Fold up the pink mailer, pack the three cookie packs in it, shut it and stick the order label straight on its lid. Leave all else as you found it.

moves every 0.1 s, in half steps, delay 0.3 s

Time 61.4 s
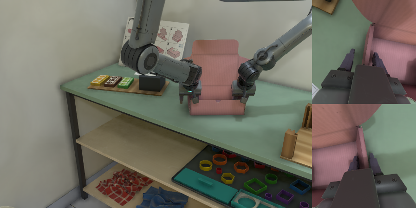C526 R592662592501585553600500497034e657556557 L535661593501585553600500497062e486578498

R562448451493500500500e578464477 L421450539497500500500
R577466440490500500500e582460470 L408464543
R579472441490498500500e575458470 L405468543497500500500
R549484462493498500500e548470480 L404468545
R518494488e516490492 L406468546497498500500
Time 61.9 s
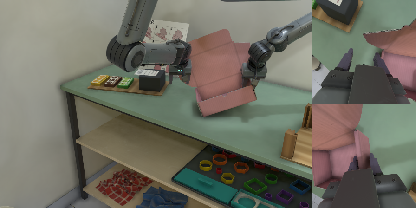C526 R601642584501586551600500497034e674546555 L521640599501585553600500497064e476574494

Re501500498 L403468547
L407468544
L408468543497500500500
L407468544496500499500
L406468546
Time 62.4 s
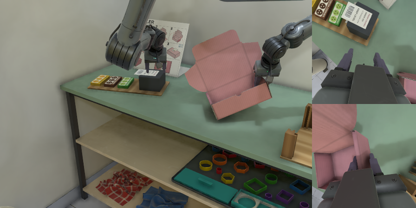C526 R610638577501588547600500498034e685540550 L495631612501586552600500498064e474574497

L407468544497498500500
L407468542497498500500
L405468543497500500500
L405466543497500500500
L407466544
